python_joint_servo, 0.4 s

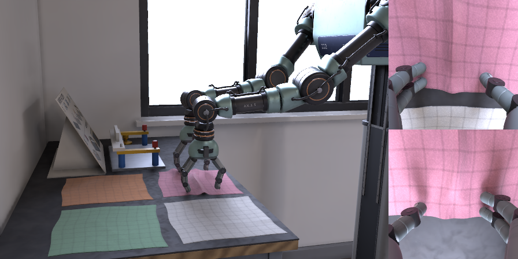R joints 36 -13 47 -7 -84 11, 590 -93 23, 0 7 -100, 100 -4 0, 74, tips 0 -46 145, 12 45 147, -12 45 146. L joints 39 -12 43 -5 -82 6, 600 102 23, 0 -7 -100, -100 4 0, 74, tips 0 46 146, 12 -45 147, -12 -45 147. Torso joints 801. Base. Camera 874 1247 426, -21 -96 -19, -98 21 1
right.servo_j([0.635, -0.234, 0.828, -0.122, -1.461, 0.187])
right.gripper.move(0.074)
right.move_thumb(0.000, -0.046, 0.145)
right.move_index(0.012, 0.045, 0.147)
right.move_middle(-0.012, 0.045, 0.146)
left.servo_j([0.689, -0.209, 0.742, -0.092, -1.431, 0.110])
left.gripper.move(0.074)
left.move_thumb(0.000, 0.046, 0.146)
left.move_index(0.012, -0.045, 0.147)
left.move_middle(-0.012, -0.045, 0.147)
torso.move(0.801)
base.move(0.000, 0.000, 0.000)

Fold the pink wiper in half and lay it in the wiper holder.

right.servo_j([0.637, -0.233, 0.813, -0.120, -1.448, 0.188])
right.gripper.move(0.075)
right.move_thumb(0.000, -0.047, 0.145)
right.move_index(0.012, 0.046, 0.147)
left.servo_j([0.694, -0.209, 0.724, -0.091, -1.418, 0.112])
left.gripper.move(0.075)
left.move_middle(-0.012, -0.046, 0.147)
